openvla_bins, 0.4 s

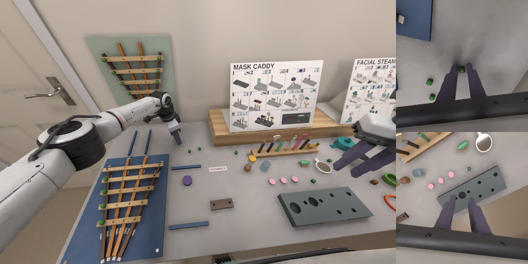R 430 106 381, 0 70 71, 86 36 -36, 30. L -106 44 700, 14 65 75, -46 -62 63, 22. Base. Head -7 45. Camera 542, 0 -71 -71

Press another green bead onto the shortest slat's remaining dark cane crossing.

128 128 128 128 128 128 60 126 122 121 128 128 128 0 128 128 128 128 128
